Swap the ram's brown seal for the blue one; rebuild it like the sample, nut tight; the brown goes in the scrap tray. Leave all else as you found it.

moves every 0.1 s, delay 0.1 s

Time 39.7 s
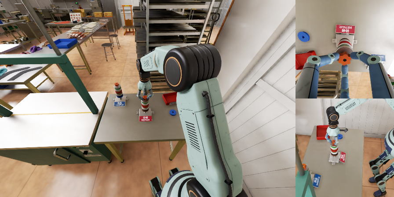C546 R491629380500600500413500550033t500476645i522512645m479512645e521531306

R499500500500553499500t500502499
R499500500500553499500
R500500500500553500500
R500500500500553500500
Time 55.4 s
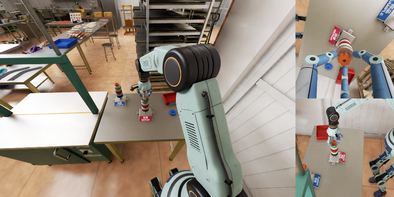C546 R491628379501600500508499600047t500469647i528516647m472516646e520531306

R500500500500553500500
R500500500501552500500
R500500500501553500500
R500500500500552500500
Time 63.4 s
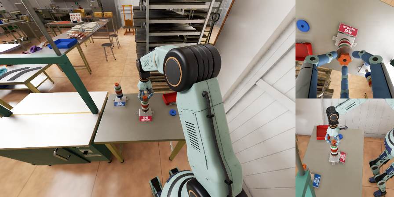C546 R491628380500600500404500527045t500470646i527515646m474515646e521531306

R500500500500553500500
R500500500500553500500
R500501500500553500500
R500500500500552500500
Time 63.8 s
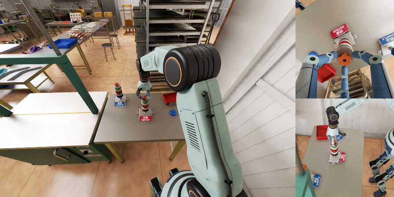C546 R491628379500600500460500592045t500470646i527515646m474515646e521531306

R500500500500552499500
R500500500500552499500
R500500500500553500500
R500500500500553500500
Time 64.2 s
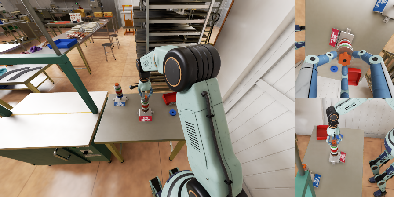C546 R491629379501600500527500596045t500470646i527515646m474515646e521531306

R500500500500553500500
R500500500500553499500
R500500500500552499500
R500501500500553500500
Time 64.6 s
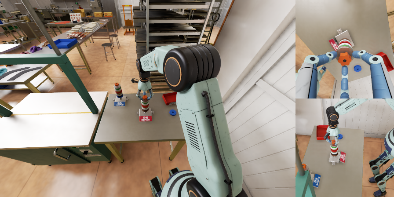C546 R491629380500600500592500539045t500470646i527515646m474515646e521532306

R500500500500552500500
R500500500500548499500
R500500500500531499500
R500500500500512500500
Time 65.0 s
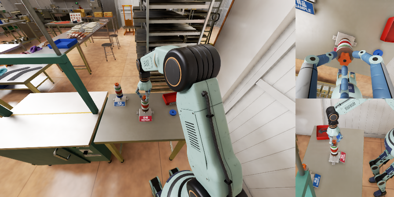C546 R491629380500600500597500475045t500470646i527515646m474515646e521532306

hold
R500500500
R500500500500499500500t500505500i495497500m505497500
R500501500500496500500t500511500i490494500m510494500
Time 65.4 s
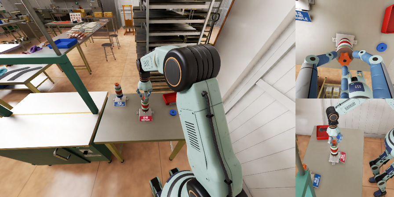C546 R491629380500600500593500465044t500470646i527515646m474515646e521532306

R500502500500494500500t500511500i490494500
Rt500507498i490494496m511494496
R500500500500498500500t500518491i477487486m524487485
Rt500525485i469482476m532482475
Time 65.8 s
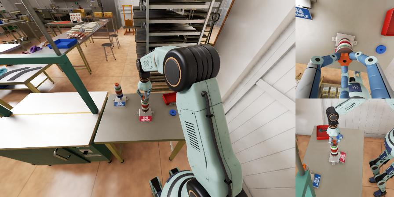C546 R491629380500600499595500470026t500479646i518510646m481510646e521532306

R500500500500496500500t500520489i475486483m526485482
R500499500500478500500t500520489i474485483m527485482
R500499500500458500500i474485482
R500499500500448501500t500522488i472484481m529484480
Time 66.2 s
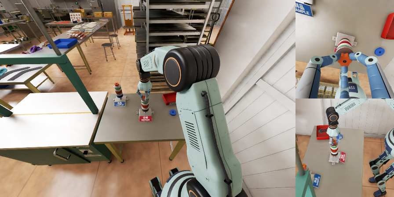C546 R491629379500600499599500484024t500480645i517510645m482510646e521532306

R500499500500446501500t500525485i469482476m533482475
R500498500500447501500t500528482i466480472m536480471
R500498500500446501500t500529481i464479470m537479469
R500498500500447501500
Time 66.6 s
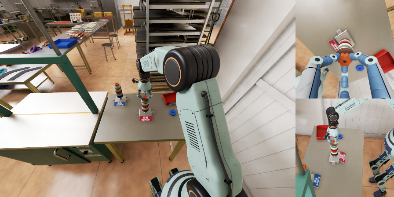C546 R491629379500600499575500566024t500480645i517510645m482510645e521532306

R500498501500447501500t500529482
R500498501500446501500
R500498500500446501500
R500498500500446500500
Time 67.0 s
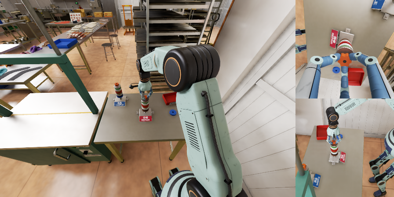C546 R491629379500600499515501599024t500480645i517510645m482510645e521532306

R500498501500446500500
R500498501500447501500
R500498501500446501500
R500497501500446501500
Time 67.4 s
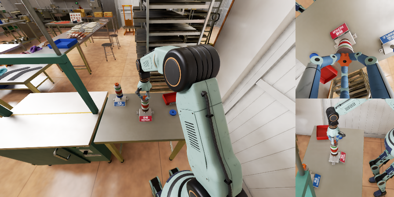C546 R491629379500600500439501579024t500480645i517510645m482510645e521532306

R500497501500447501500
R500497501500446501500
R499497500500446500500
R499497500500447500500
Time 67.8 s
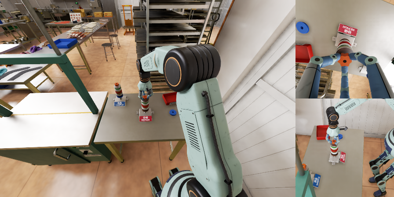C546 R491629379500600500400500501024t500480645i517510645m483510645e521531306

R500498500500447501500
R500500500500446501500
R500500500500446500500
R500500500500446500500
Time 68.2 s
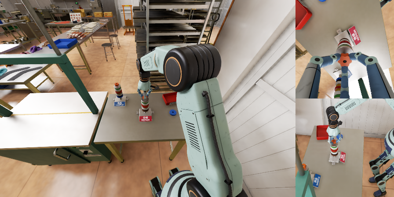C546 R491628380500600500423500437024t500481645i517510645m483510645e521531306

R500500500500446500500
R500500500500447501500
R500500500500450501500
R500499500500468500500
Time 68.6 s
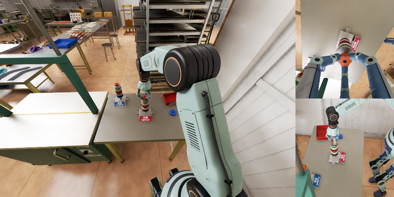C546 R491628380500600500492500400024t500481645i517510645m483510645e521531306

hold
R500500500t500527484i466480474m534480473
R500500500500500500500t500521488i472483481m528483480
Rt500520489i474484482m527484482
R500499500
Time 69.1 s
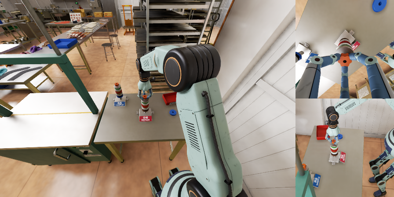C546 R491628380500600500520500402024t500480645i517510645m482510645e521531306

R500493500500501500500
R502487499500502500500
R510485492500504500500
R520487485500506500500
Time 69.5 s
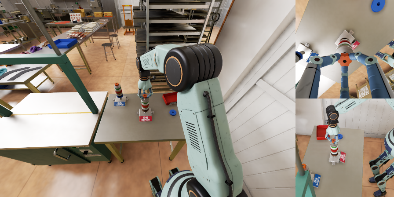C546 R492625379500600500518500402024t500480645i518510645m482510645e522529303

R530495477500507500500
R537507471500508500500t500523488i472484481m528483480
R537520471500509500500t500521489i473485482m527484482
R533531475499510500500t500524487i470483479m530482478
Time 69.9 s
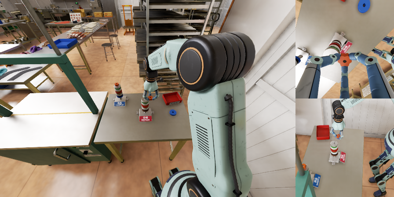C546 R503624370500600500509500400024t500480645i518510645m482510645e527523296

R525541481499510499500t500527484i467481474m533480474
R519548485500510499500t500530481i464479470m536479469
R513552489500509499500
R509552493500509500500
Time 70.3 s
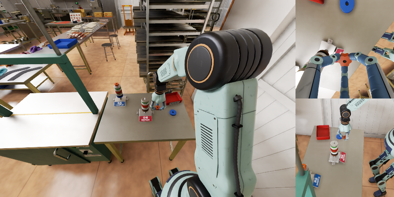C546 R515641361500600500494500400024t500480645i517510645m482510645e530522297

R506553496500508500500m536479470
R503551497500508500500
R501543498500506500500
R501533499501504500500
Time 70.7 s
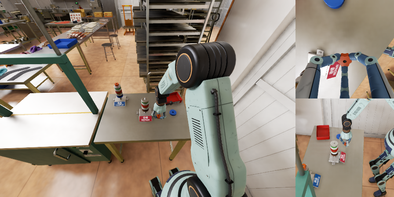C546 R518666359500600499480499402024t500480645i517510645m483510645e527534311

R501520500501503500500
R500509500
R500503500t500527484i466481473m534480473
Rt500522488i472484480m528483480
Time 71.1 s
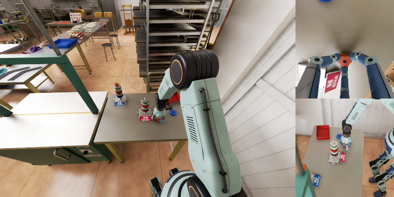C546 R518674359500600500477500403024t500480645i517510645m483510645e527537314

R500500500t500520489i474485482m527484482
hold
Rt500516493i479488488m521487488
R500499500t500506498i492496497m508495497
Rt500499500i501501500m499501500
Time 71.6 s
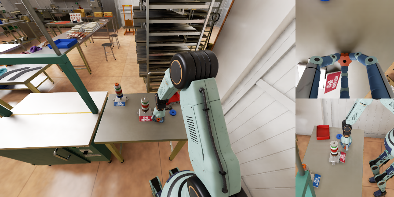C546 R518674359500600500477500403025t500479645i517510646m482510646e527538314

R500499500t500497500i503502500m498502500
R500498500t500496499i504502499m497502499
R500493500500502500500t500482500i516509500m484509500
R500485500500504500500t500480501i518511501m481511500
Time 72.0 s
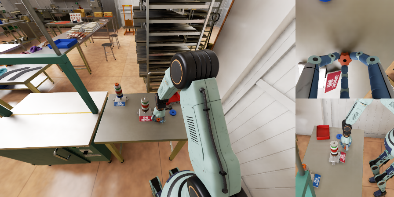C546 R518673359500600500477500403033t500475645i521512645m479512646e527537314

R499471500500507500500m485509501
R499459501500511500500i507504500m493504500
R498451502500514500500
R496448504499515499500
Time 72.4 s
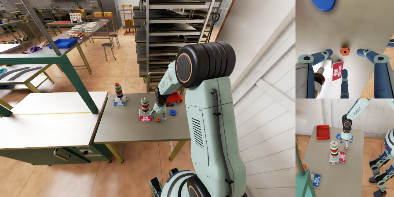C546 R517659359500600500464500407071t500457646i538522646m462522647e528530307

R492448506499515499500t500499500
R489450508500516500500
R485452511500517500500
R481457515499518500500
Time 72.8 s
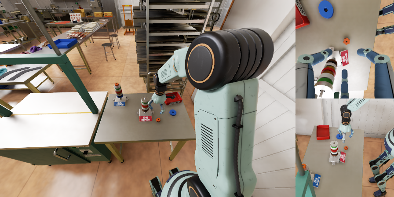C546 R513634362500600500440500420072t500456646i538522646m462522646e530521294

R474464521499518500500
R468473525500518500500
R464485529500517500500
R463497529500515500500
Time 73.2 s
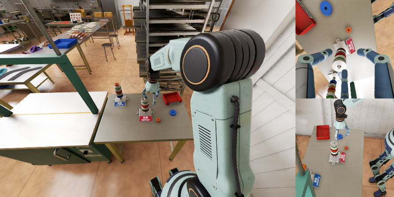C546 R502622371501600500423500437072t500456646i538522646m462522646e528522296

R471512522500513500500
R482523513500512501500
R492533506500511501500
R498539502501511500500
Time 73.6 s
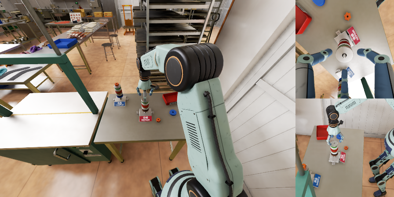C546 R491628379500600499412500453072t500456646i538522646m462522646e521531305

R500533500501508500500
R500521499500505500500
R501510500500503500500
hold
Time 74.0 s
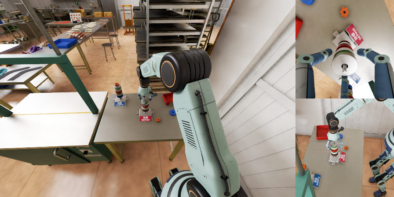C546 R491640379501600499407500463072t500456646i538522646m462522646e519535310

hold
hold
R500501500t500505500i496498500m504498500
R500502500
Ri496498500m504498500
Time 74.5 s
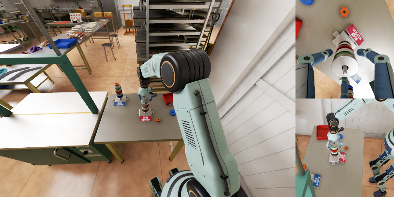C546 R491641380500600499407500463066t500459646i536521646m464520646e519536310

Rt500504500i496498500m504498500
Rt500504500i496498500m504498500
Rt500504500i496498500m504498500
Rt500504500i496498500m504498500
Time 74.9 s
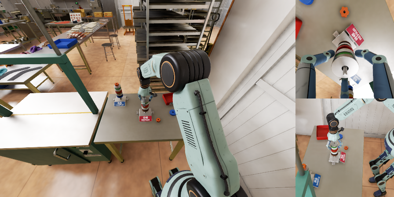C546 R491641380500600499407500463058t500463646i532519646m468519647e519536310

Rt500504500i496498500m504498500
Rt500501500i501500500m501499500
R500499500t500507498i490494497m510494497
R500496500t500516495i480488492m520488492
R500491500t500522492i472484487m528484487
R499481500500501500500
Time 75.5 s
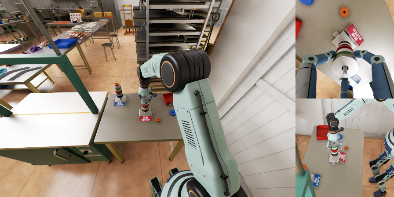C546 R491640379501600499407500463051t500467646i529517646m471516646e519535309

R499472500500503500500
R499464500500504500500
R497463500500503500500
R486471501500504500500
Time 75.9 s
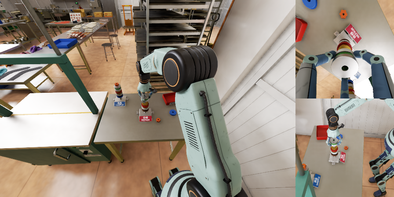C546 R491630379501600499406500467050t500467646i529517646m471516646e520532306

R473483501500504500500
R459497501500505500500
R452509500500506500500
R453523500500507500500
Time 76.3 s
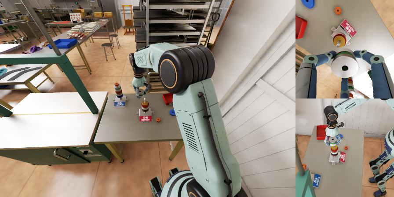C546 R480622380500600500404500473050t500467646i529517646m471516646e516533306

R460535500500507500500
R470545500500507501500
R478550500500507501500
R485553500501507501500
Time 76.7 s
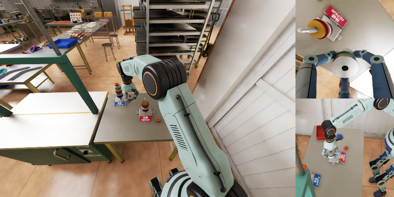C546 R462639380501600499401500484050t500467646i529517646m471516646e504547313

R490554500501506500500
R495554499500505500500
R498551500500505501500
R500541500501505501500
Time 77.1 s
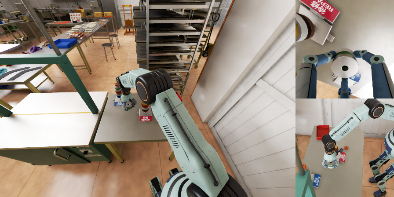C546 R458660380501600499400501492050t500467646i529517646m472516646e500556317

R501530500501503500500
R500518499
R500509500
R500502500
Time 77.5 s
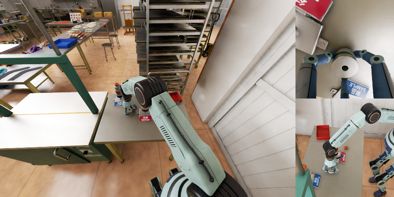C546 R458675380500600500400500497050t500467646i529517646m472516646e498564320

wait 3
Rt500511497i486492495m514492495
Rt500501500i499500500m501500500
Rt500498500i502501500m498501500
R500498500t500496500i503502500m497502500
R500493500t500490500i508505500m491505500
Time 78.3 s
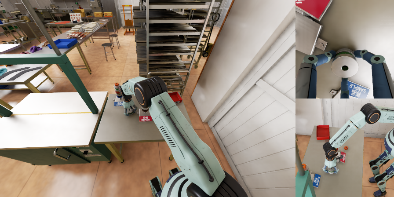C546 R458675380500600500400500496054t500465647i530518646m470517647e498564320

R500485500t500486500i512507500m488507500
R500472500t500490500i509505500m491505500
R500460500500501501500
R501452500500501503500
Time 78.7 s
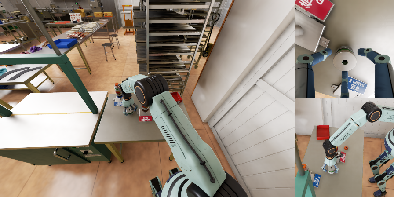C546 R458668380500600500400500496078t500452647i540523647m460523647e499560319

R503449500499500504500
R506447501499500504500
R508449501499500505500
R513451500499500506500
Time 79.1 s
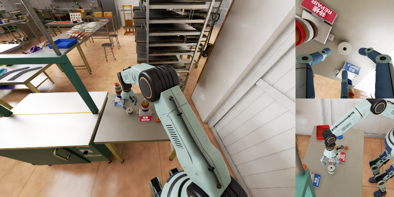C546 R459643380494600500400494497080t500452647i542524646m458524647e506545312

R519452500500500506500
R527457501500500506500
R535464500499500507500
R543476500499500508500
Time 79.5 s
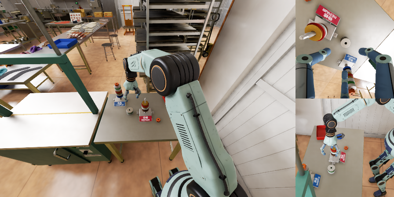C546 R467626380486599500401486497080t500452647i542524646m458524647e514536308

R549488500499500508500
R550501500499500508500
R545512500499500508500
R532524500500500509500
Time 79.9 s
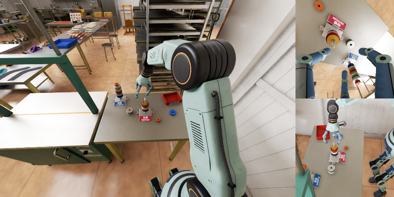C546 R486619380474596499404474497080t500452647i542524646m458524647e526528303

R517534500500500509500
R507544500499500510500
R502550500499500510500
R500553500500500507500
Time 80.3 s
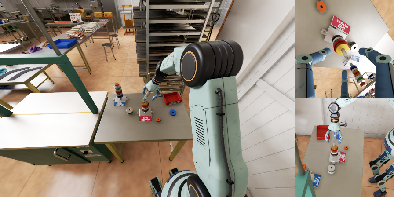C546 R495633380460592498408460497080t500452647i542524646m458524647e531530308

R499552500500500504500
R499549499
R499545499
R499533499
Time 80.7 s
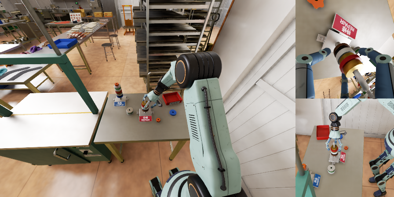C546 R495655380453588498412453497080t500452647i542524646m458524647e531541318

R499521500
R499509500
hold
R500500499
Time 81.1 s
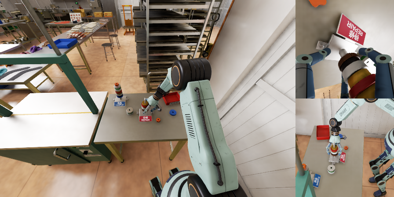C546 R494666380453588498412453497080t500452647i542524646m458524647e530547323

hold
hold
hold
R499502500t500512500i490494500m510494500
R498504500
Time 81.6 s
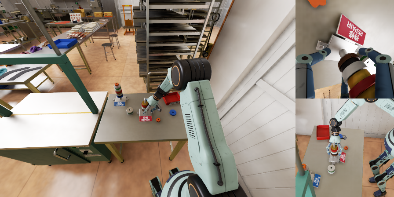C546 R494666379453588498412453497076t500454647i540523647m460523647e530547323

Rt500512500i490494500m511494500
Rt500512500i490494500m511494500
Rt500501499i497499499m503498499
Rt500504498i490495497m510494497
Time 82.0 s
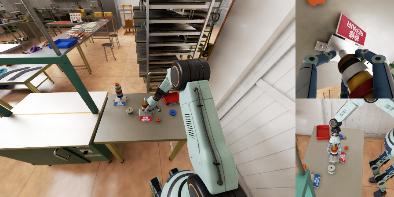C546 R494667380453588498412453497056t500469646i533518647m467518648e530547323

Rt500509496i481490493m519490493
Rt500514495i476487491m525487490
hold
Ri477489491
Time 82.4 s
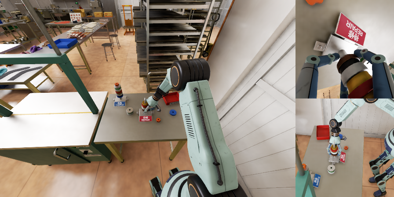C546 R493667379453588498412453497046t500479642i532516646m467516646e530547323

R502499500t500501499
R501497500t500501500
R501495501
R502492501t500503499i477492492
R502488500i477493492m524493491
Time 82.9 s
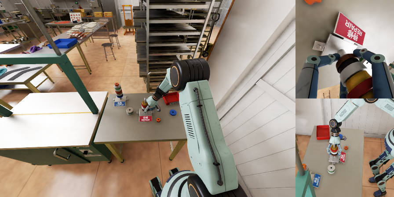C546 R493666379453588498412453497046t500478643i532514646m467514646e530547323

R502484500t500505498
R503478501t500505497i477493491m524493491
R503474501t500507497
R503472501t500509496
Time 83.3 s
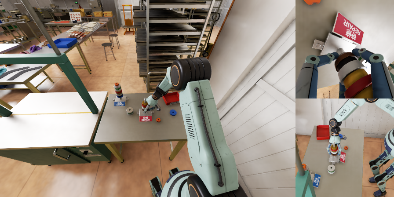C547 R493663379454589497411454498048t500473644i532511646m467511646e530544320

R503474501
R503476501
R504472501
hold
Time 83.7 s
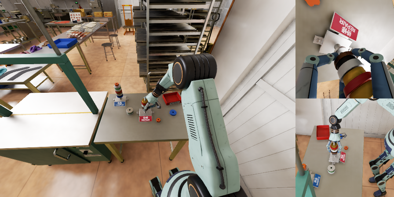C546 R493657379454589497411454497047t500474644i532510646m466511646e530541318

hold
hold
R504491501
R502497501t500505498i483494494m518494494
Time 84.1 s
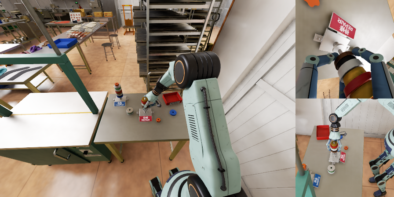C546 R493653379454589497411454498047t500474643i532511646m466511646e531539317

Rt500502499i494499498m507498498
R503495501t500498500i501501500m499501500
Rt500496501i503502500m497502500
Rt500495501i504502500m496502500
